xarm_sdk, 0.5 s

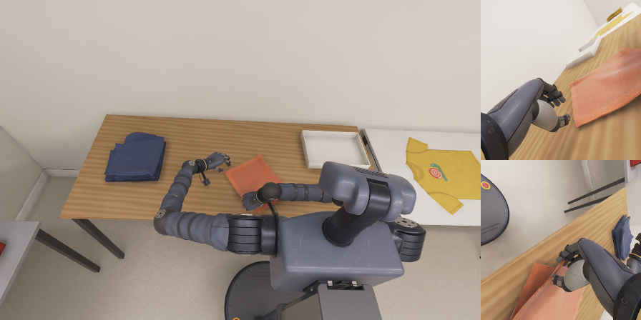R 351 144 94, 43 -27 -86, -23 89 -39, 26, tips 15 26 124, 21 68 126, 4 67 125, -12 68 121, -27 69 109. L 562 299 92, 29 -39 -88, -51 71 -48, 26, tips 15 -26 124, 21 -67 125, 4 -67 125, -12 -68 121, -27 -70 109. Base. Camera -177 284 1152, 60 -5 -80, 1 -100 7
right.set_servo_cartesian([350.7, 144.5, 93.7, -155.5, 18.6, -157.3])
right.set_gripper_position(234)
right.move_thumb(15.3, 26.2, 124.3)
right.move_index(21.0, 67.9, 125.6)
right.move_middle(4.0, 67.3, 125.3)
right.move_ring(-12.4, 67.6, 121.2)
right.move_little(-27.5, 69.4, 108.9)
left.set_servo_cartesian([561.8, 298.9, 92.1, -151.2, 0.4, -144.0])
left.set_gripper_position(231)
left.move_thumb(15.1, -26.1, 124.2)
left.move_index(20.9, -67.3, 125.1)
left.move_middle(3.9, -67.2, 125.4)
left.move_ring(-12.4, -67.6, 121.5)
left.move_little(-27.4, -69.9, 108.8)
base.move(0.0, 0.0, 0.0)

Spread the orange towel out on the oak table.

right.set_servo_cartesian([350.5, 144.9, 112.1, -160.4, 18.6, -163.8])
right.set_gripper_position(230)
right.move_thumb(15.3, 26.7, 124.3)
right.move_index(21.0, 68.0, 124.6)
right.move_middle(4.1, 67.6, 125.1)
right.move_ring(-12.3, 67.7, 121.2)
right.move_little(-27.9, 68.9, 109.2)
left.set_servo_cartesian([561.6, 299.8, 112.7, -155.1, 0.1, -143.9])
left.set_gripper_position(230)
left.move_thumb(15.2, -25.6, 124.5)
left.move_index(20.8, -67.8, 125.1)
left.move_middle(3.9, -67.1, 125.4)
left.move_ring(-12.7, -67.2, 121.6)
left.move_little(-27.3, -69.9, 108.8)
